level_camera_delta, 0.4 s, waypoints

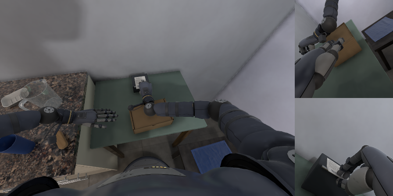R -39 585 487, -14 70 70, -13 -71 69, 3, tips 15 34 125, 21 52 126, 4 53 125, -13 50 123, -28 50 110. L -249 577 212, 26 96 2, -93 26 -25, 30, tips 56 -104 74, 27 -144 96, 4 -154 102, -18 -145 97, -39 -120 89. Base. Head -6 56. Camera 671, 0 83 56, 100 0 0

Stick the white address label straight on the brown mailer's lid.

R500496501500500500497t501511498i499493498m500498500r501497498l500499500 L500500500500500500501t500500501i500500500m500500500r500500500l499498497 B500500500 E499500
